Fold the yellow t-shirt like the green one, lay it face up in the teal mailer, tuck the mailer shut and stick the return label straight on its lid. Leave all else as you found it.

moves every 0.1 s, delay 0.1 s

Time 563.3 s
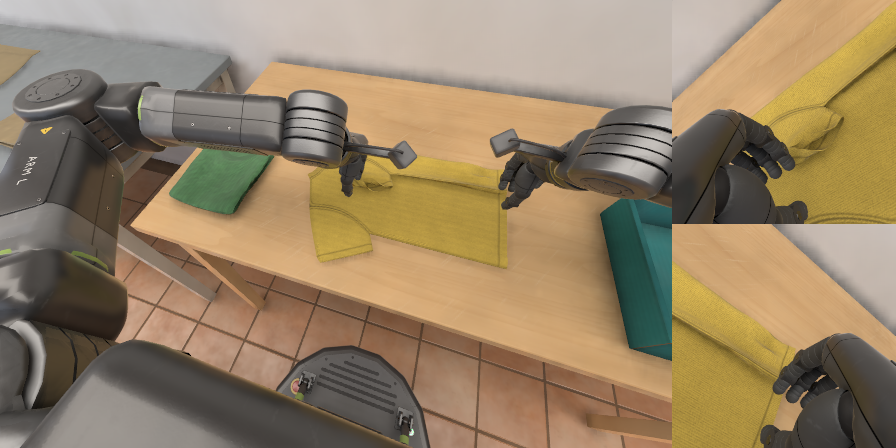C558 R575596321500600501532500595029t515525624i521569626m504569625r487569622l472572609e626541244 L505597332500600500468500405029t515475625i521431625m504431625r488431621l473429609e418550320 E518551

Re495487499 L500499500e499487493
Re495486499 Le500487493
Re495486499 Le500487493
Re495487500 L499499499e500487494
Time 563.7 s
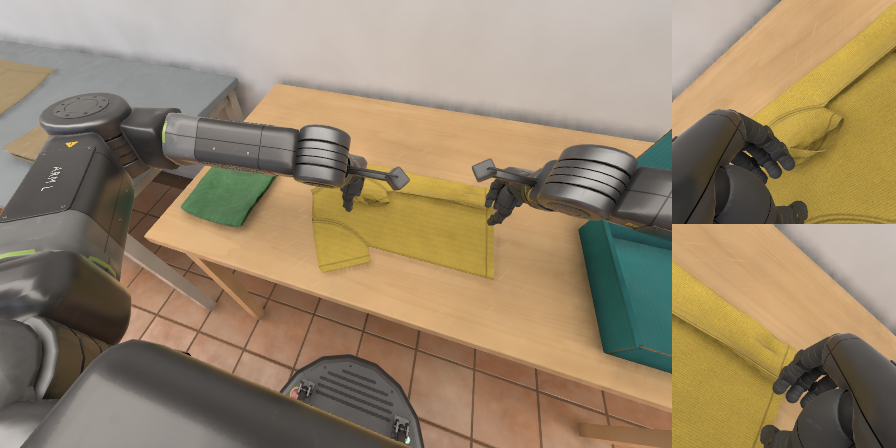C555 R577609326500600501532500595029t515525624i521569626m504569625r487569622l472572609e625546248 L507609337500600500468500405029t515475625i521431625m504431625r488431621l473429609e419555322 E518551

R499499499e496489500 Le500489495
Re497491500 Le500491496
R500498499e498493500 L500498499e501493497
Re498495500 Le501495498
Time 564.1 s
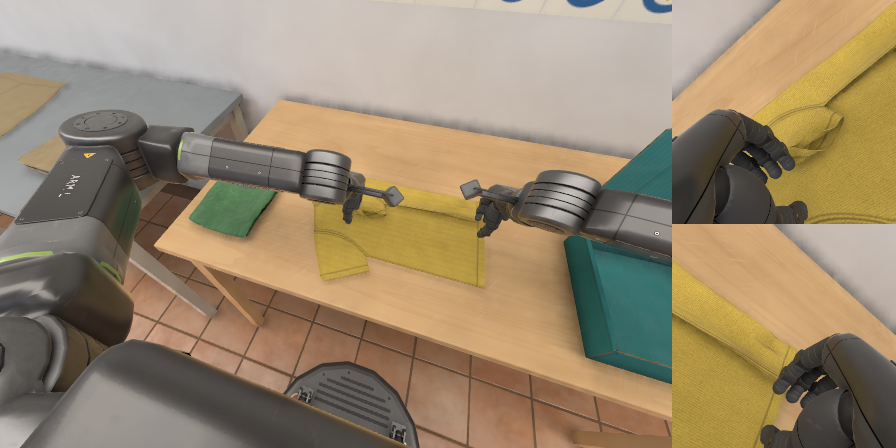C554 R578616329500600501532500595029t515525624i521569626m504569625r487569622l472572609e625549251 L508616340500600500468500405029t515475625i521431625m504431625r488431621l473429609e420559323 E518551

hold
hold
hold
hold
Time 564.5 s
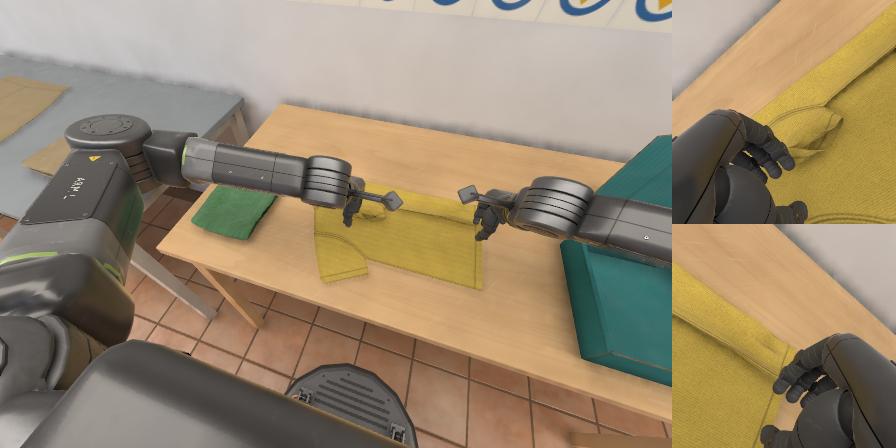C554 R578617329500600500532500595029t515525624i521569626m504569625r487569622l472572609e625550251 L508617340500600500468500405029t515475625i521431625m504431625r488431621l473429609e421559323 E518551

R497498493t500499500i500501500m500501500r500502500l500501500 L496498491t500501500i500499500m500499500r500498500l500498500
R495499487t500494500i500506500m500506500r500506500l500506500 L493499483t500506500i500494500m500494500r500493500l500494500
R495502482 L491501477r500494500
R495504480 L490503475501500500500
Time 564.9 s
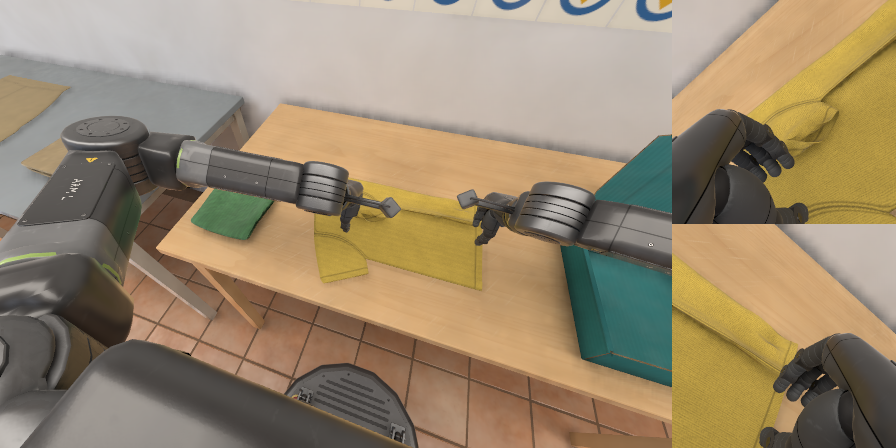C554 R577618325500600501532499595039t515520624i521574626m504574625r487574622l472576609e626550249 L506617335500600500468500405038t515480625i521426625m504426625r488425621l473424609e419560322 E518551

R494507479 L490506473e495505497
R493509481499500500500 L490508474e496504498
R494511483 L491510475
R495512484 L491512476
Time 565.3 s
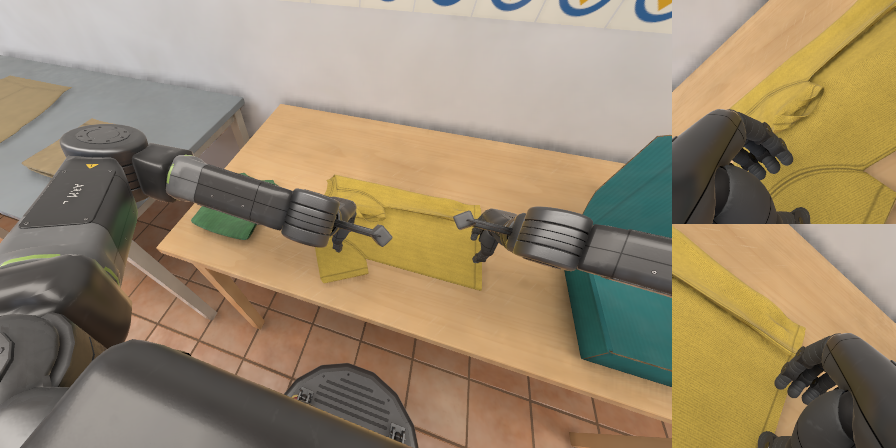C554 R574622317500600500532500595041t515519624i521575626m504575625r487575622l472577609e627552247 L502621324500600501468501405041t515481625i521425625m504425625r488424621l473423609e417563321 E518551

R496513487 L492513479
R496515489 L494516482
R497515491 L495517486
R498513493 L496515489
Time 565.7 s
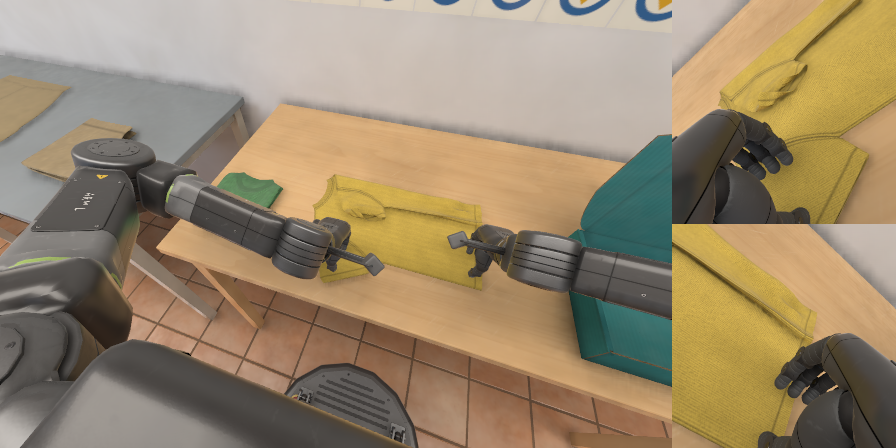C554 R573628313500600500532500595041t515519624i521575626m504575625r487575622l472577609e627556246 L499628317500600501468501405041t515481625i521425625m504425625r488424621l473423609e417568320 E518551

R499508496 L498509493
R499502499
hold
hold
hold
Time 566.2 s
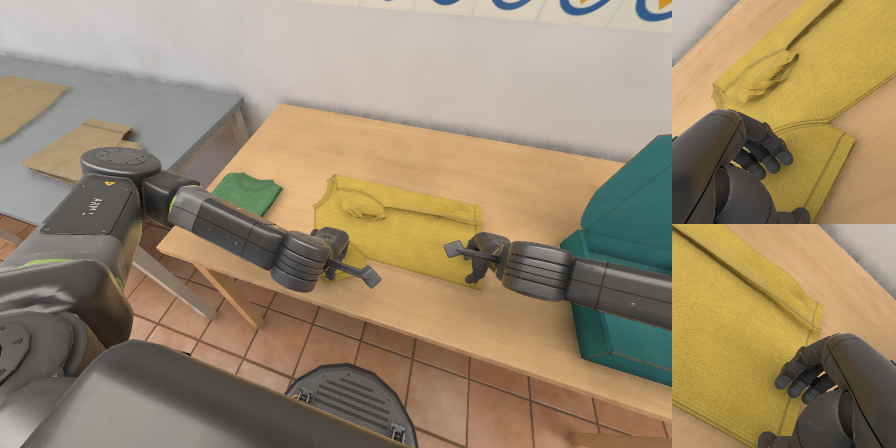C554 R573630312500600500532500595041t515519624i521575626m504575625r487575622l472577609e627557246 L498630315500600501468501405041t515481625i521425625m504425625r488424621l473423609e417570319 E518551

hold
R500501499 L499502500
R500504499 L498505500
R500507499 L498507501499500500500
R499507499 L498507501e499499499
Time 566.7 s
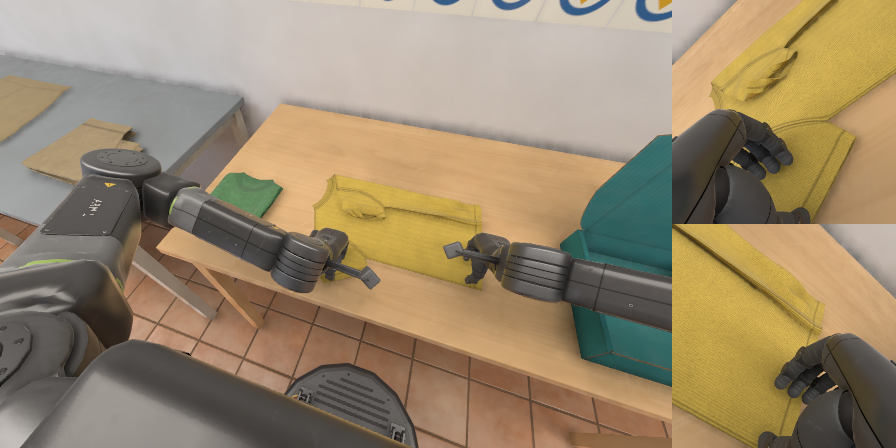C554 R573632312500600500532500595041t515519624i521575626m504575625r487575622l472577609e627558246 L498632316500600500468500405041t515481625i521425625m504425625r488424621l473423609e416571319 E518551

R499507499 L498507501
R499505500501500499500 L498505500
R500503499 L499503500
hold
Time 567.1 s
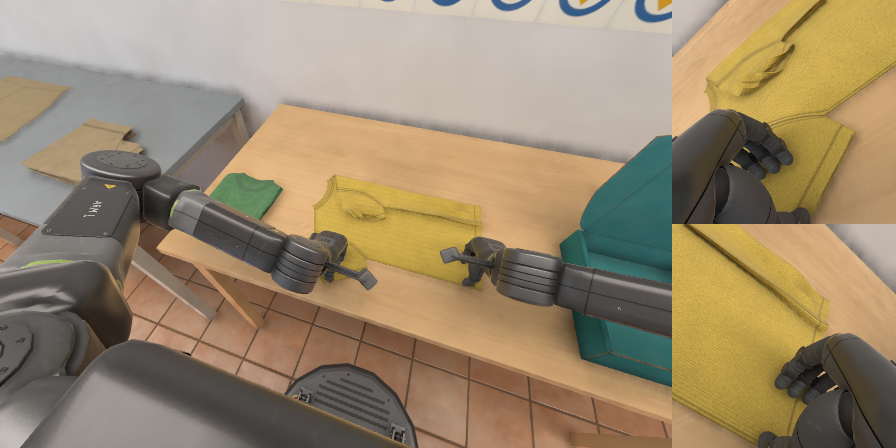C554 R573635312501600501532499595041t515519624i521575626m504575625r487575622l472577609e627560247 L498635316500600500468500405041t515481625i521425625m504425625r488424621l473423609e416571319 E518551

hold
hold
R500500500 Li500499500
R500501500 L499501499
R499502500 Lt500501499
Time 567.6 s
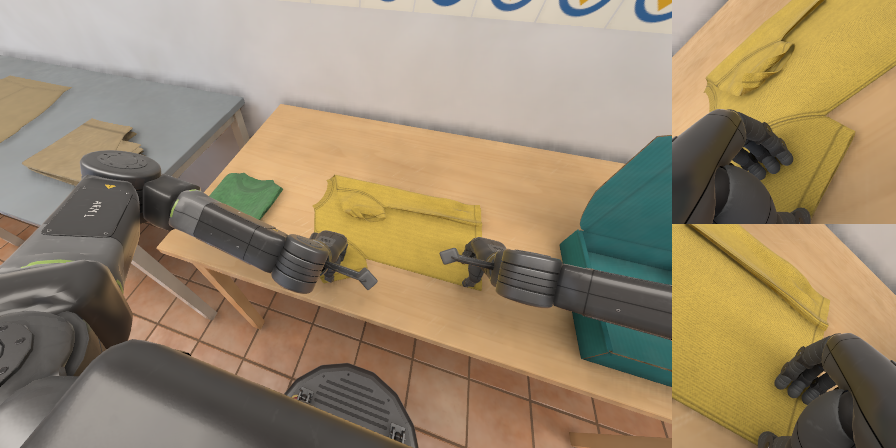C554 R573635312501600501532499595041t515519624i521575626m504575625r487575622l472577609e627560247 L498635316500600500468500405041t515481625i521425625m504425625r488424621l473423609e416571319 E518551

R500502499 L499502500
R500502499i500501500m500501500 Lt500501500
hold
hold
Rt500499500
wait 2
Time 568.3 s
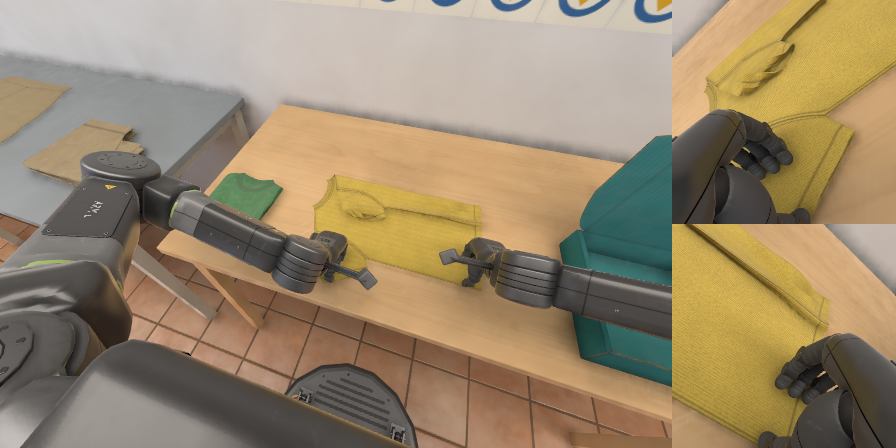C554 R573635313501600501532499595041t515519624i521575625m504575625r487575622l472577609e627561247 L498635316500600500468500405042t515482624i521425625m504425625r488424621l473423609e416571319 E518551

Ri500501500 Lm500499501
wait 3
R500502500t500504500i500496500m500496500r500494500l500495500 Lt500496500i500504500m500505500r500505500l500506500
R500502501 L500502501
R501502502t500505500i500495500m500496500r500494500l500495500 L500502502t500495500i500505500m500505500r500505500l500506500
R501502502t500504500i500495500m500496500r500494500l500495500 L500502503i500505500m500505500r500504500l500505500
R501502502t500504500i500495500m500496500r500494500l500495500 L500502503t500496500i500505500m500505500r500504500l500505500
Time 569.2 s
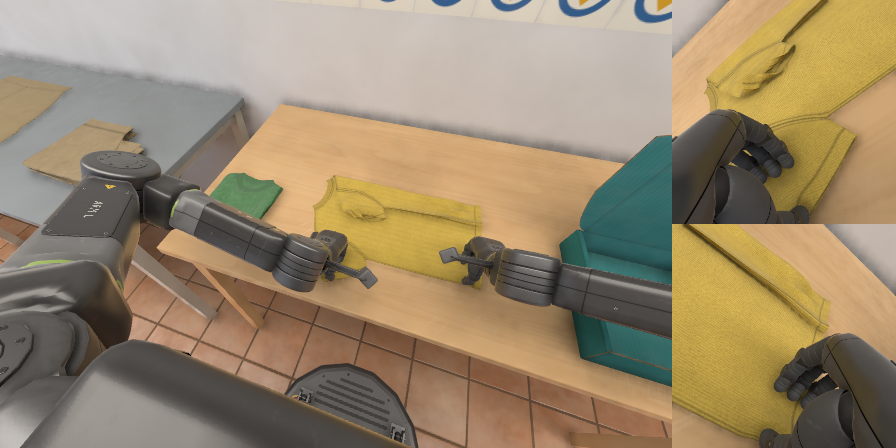C554 R573635313501600501532499595033t515522624i521570625m504570625r487567622l472571609e627560247 L498635317500600500468500405033t515479624i521430625m504431625r488431621l472431609e416571319 E518551

R501502502t500504500i500495500m500496500r500494500l500495500 L501501503t500496500i500505500m500505500r500504500l500505500
R501502503t500504500i500495500m500496500r500494500l501495500 L501502503t500495500i500505500m500505500r500504500l500505500
R501502503t500505500i500495500m500496500r500494500l501495500 L501502503t500495500i500505500m500505500r500504500l500504500
R501502502t500505500i500495500m500496500r500494499l500495500 L500501502t500495500i500505500m500505500r500504500l500504500
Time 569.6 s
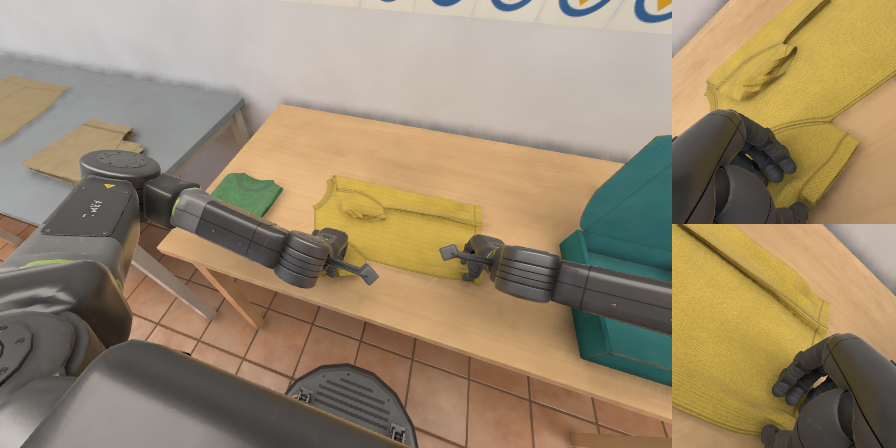C554 R573635315501600501532499595023t515526624i521564625m504564625r487559622l473564609e626560248 L499635319500600500468500405023t515475624i521437625m504437625r488436621l472437609e416571319 E518551

R501502502t500505500i500495500m500496501r500494499l500495500 L500501503t500494500i500505500m500505500r500504500l500504500
R501502502t500505500i500495500m500496501r500494500l500495500 L500502503t500494500i500505500m500505500r500504500l500504500
R501502502t500505500i500495500m500495500r500495500l500495500 L501502503t500494500i500505500m500505500r500504500l500504500
R501502502t500506500i500494500m500495500r500495500l500495500 L501502503t500494500i500506500m500505500r500504500l500504500
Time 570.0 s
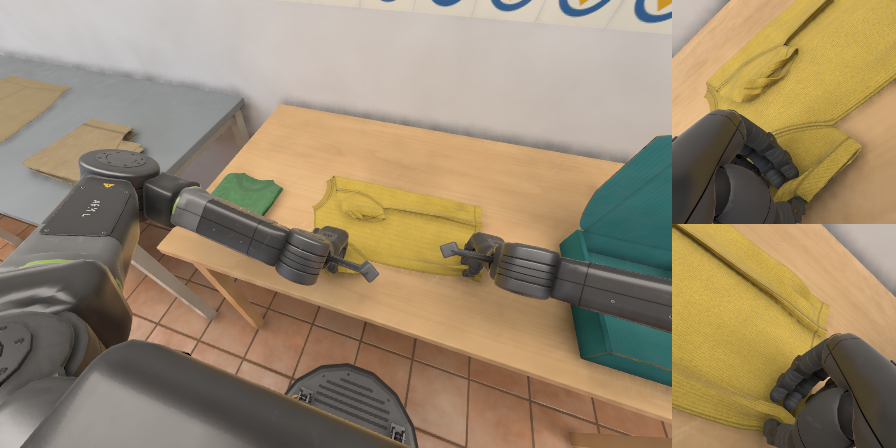C554 R574635316501600501532499595012t515532625i521559626m504559625r487552622l472558609e626560248 L499635320500600500468500405012t515470625i521443626m504443626r488441621l472442609e416571319 E518551

R501502502t500506500i500494500m500495500r500495500l500495500 L501501503t500493500i500506500m500506500r500505500l500504500
Rt500506500i500494500m500495500l500495500 L500501502t501493500i500506500m500506500r500505500l500505500
R500503500t500507499i500493499m500495500l500495500 L500502501t501493500i500506499m500506500r500505500l501505500
Rt500508499i500493498m500495500 Lt500492499i500506498m500506499r500505500l501505500
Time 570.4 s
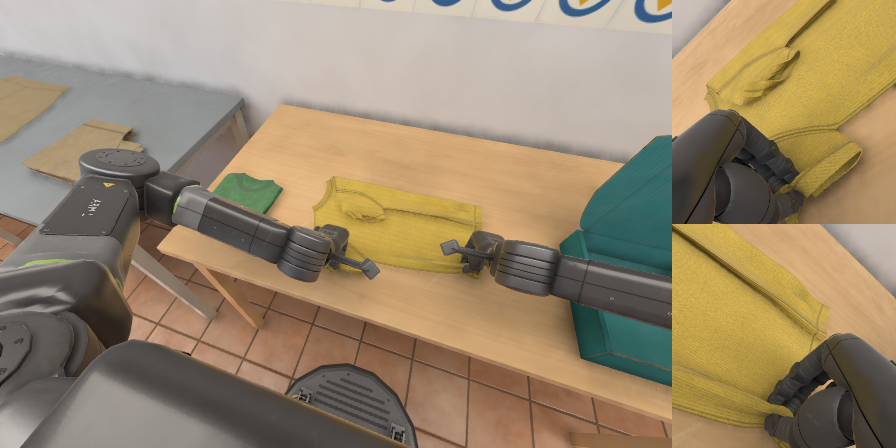C554 R574635317501600501532499595003t515536625i521553626m504553626r487547622l472551609e626560248 L499635321500600500468500405001t515465625i521449626m504449626r488447622l472448609e416571319 E518551

R500502499t500504499m500494500 Lt501491497m500503498r500506500
Rt500506498i500497499m500499499 L500502500t502478492i498511496m501506497
Rt501518494i499491497m500497498 L500501500t504468486i497517493m501509496
Rt503529488i498485494m501494496 Lt505465483i498519491m501510495
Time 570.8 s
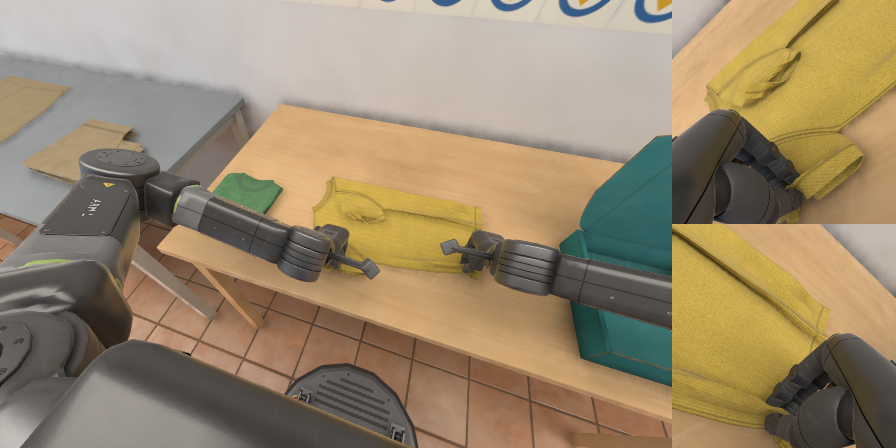C554 R574635317501600501532499595000t515537625i522551626m504551625r487547622l472549609e626560248 L499635320500600500468500405000t514463625i522450626m504451626r488453622l473451609e416571319 E518551

Rt504536483i497481491m501491495
Li496519491
hold
Lt505466484
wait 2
R500500499499500500500 L500497501499500500500
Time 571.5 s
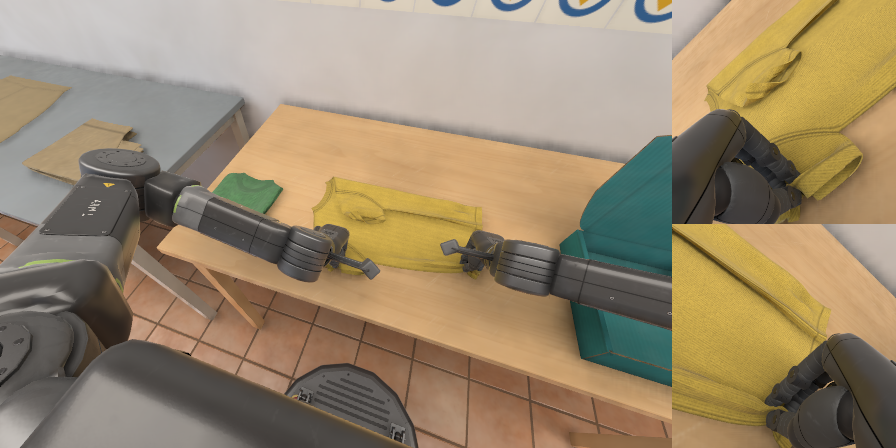C554 R574635317501600501532499595000t515539625i523551626m504551625r487547622l472549609e626560248 L499635321500600500468500405000t514462625i522450626m505450626r488453622l473451609e416571319 E518551

R500499500498500501500 L500493502
R500497500498500501500 L501490503499500500500
R500495500 L501489502498500501500
R500494500498500500500 L501487503
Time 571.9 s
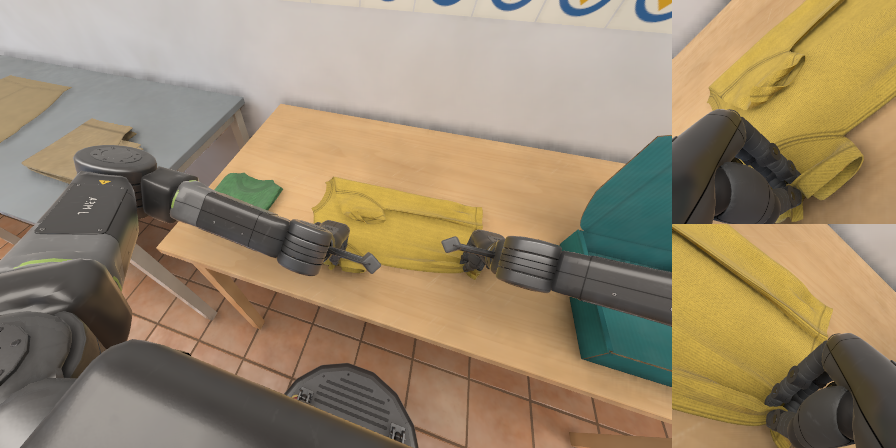C554 R574634316500600499532502595000t515539625i523551626m504551625r487547622l472549609e626559248 L499632321499600498468498405000t514462625i522449626m505450626r488453622l473451609e416568319 E518551

R500494500498500501500 L501486504499500501500
R500494500498500501500 L501486505498500501500
R500494500498500501500 L502486506
R500494501497500501500 L503485507498500500500
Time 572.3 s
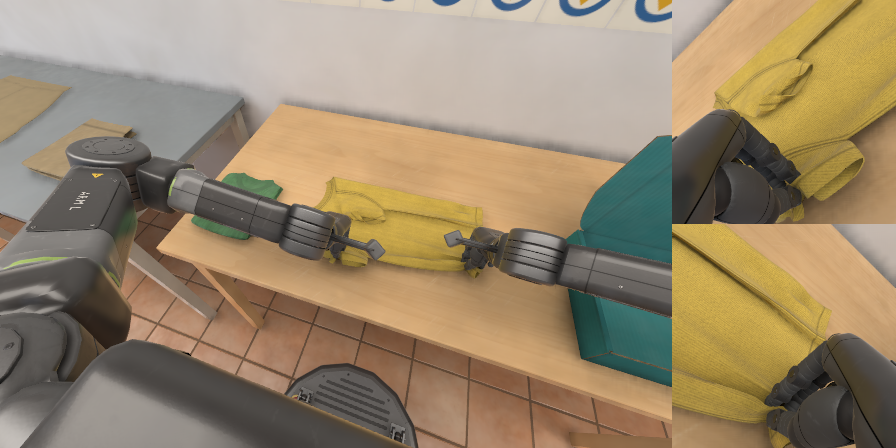C554 R574632317498600495532505595000t515539625i523551626m504551625r487547622l472549609e626557248 L500626324498600496468495405000t514462625i522449626m505450626r488453622l473451609e416565320 E518551

R500494501497500501500 L503485507497500501500
R500494501497500501500 L503483510497500501500
R501493501497500501500 L504483511497500501500e502485504
R501493502497500501500 L504483513497500501500
